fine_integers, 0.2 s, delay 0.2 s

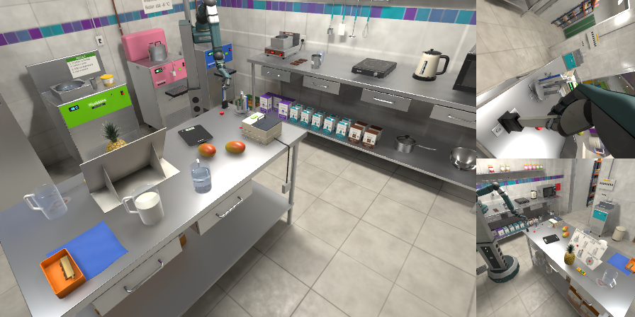R 131 -574 1056, -34 -27 -90, 61 -79 0, 1, tips 15 40 124, 21 56 126, 4 56 125. Base. Camera -56 -2527 1823, 11 80 -59, 98 -17 -5
13128,-57366,105607,27700,9476,-6299,120,1500,3973,12442,2113,5562,12568,392,5624,12519,0,0,0

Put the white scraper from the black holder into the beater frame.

13090,-57380,106671,27719,9507,-6276,0,2182,8321,9747,1839,2607,10889,500,4170,11679,0,1,2
